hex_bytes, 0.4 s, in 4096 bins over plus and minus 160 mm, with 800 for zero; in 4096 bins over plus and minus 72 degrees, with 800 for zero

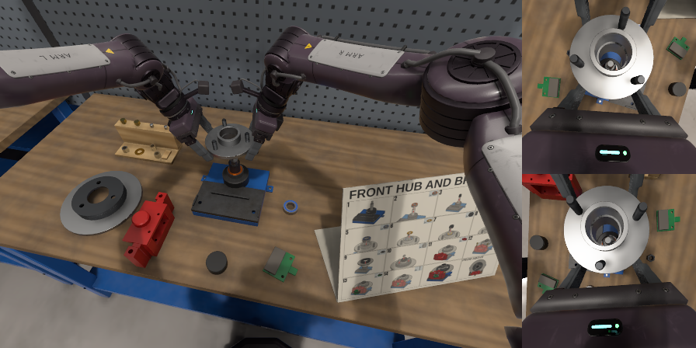R -28 467 489, -38 93 -1, 0 1 100, 86. L -140 469 488, 45 89 1, 2 0 -100, 86. Base. Head 0 50. Camera 654, 0 77 63, 100 0 0

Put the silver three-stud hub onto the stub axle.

7877FA8C27FD8247F73D67D88028DE8027E68023D6800800800800800
